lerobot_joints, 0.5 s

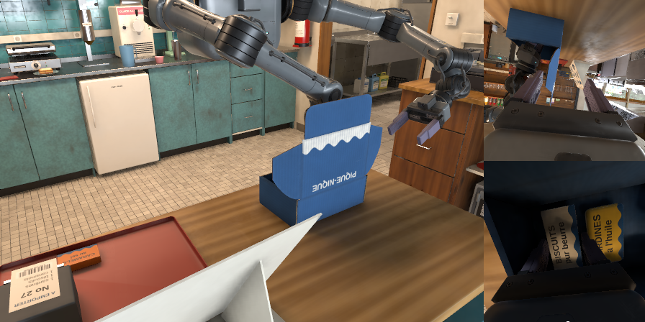R joints 80 -4 -119 84 -60 -22 -1, 432 51 25, 26 0 -97, -1 -100 0, 63. L joints 66 56 -83 77 -49 47 29, 532 229 190, 0 -88 -47, 100 0 1, 80. Torso joints 558. Base. Camera 1086 -636 537, -78 47 -41, 53 85 -2
{"right_j1.pos": 80.0, "right_j2.pos": -4.2, "right_j3.pos": -119.4, "right_j4.pos": 83.8, "right_j5.pos": -60.4, "right_j6.pos": -22.2, "right_j7.pos": -1.0, "right_grip.pos": 67, "left_j1.pos": 66.3, "left_j2.pos": 55.7, "left_j3.pos": -82.6, "left_j4.pos": 77.3, "left_j5.pos": -49.1, "left_j6.pos": 47.3, "left_j7.pos": 28.7, "left_grip.pos": 85, "t1.pos": 557.5, "forward.pos": 0.0, "left.pos": 0.0, "turn_left.pos": 0.0}

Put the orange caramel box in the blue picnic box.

{"right_j1.pos": 84.2, "right_j2.pos": -2.5, "right_j3.pos": -115.6, "right_j4.pos": 89.3, "right_j5.pos": -65.3, "right_j6.pos": -20.7, "right_j7.pos": 2.4, "right_grip.pos": 67, "left_j1.pos": 66.3, "left_j2.pos": 55.7, "left_j3.pos": -82.6, "left_j4.pos": 77.3, "left_j5.pos": -49.1, "left_j6.pos": 47.3, "left_j7.pos": 28.7, "left_grip.pos": 85, "t1.pos": 557.5, "forward.pos": 0.0, "left.pos": 0.1, "turn_left.pos": 0.0}
